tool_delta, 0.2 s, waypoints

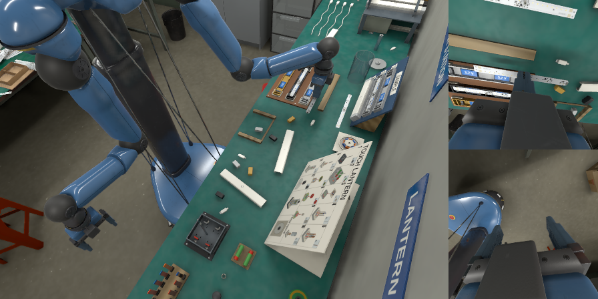R -524 840 240, -2 100 -5, -61 -5 -79, 94. L 297 839 802, 0 100 -1, -50 -1 -86, 2. Base. Camera 908, -10 83 55, 99 12 0

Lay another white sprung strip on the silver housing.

R500500500 L463417509500500500498 B500501500
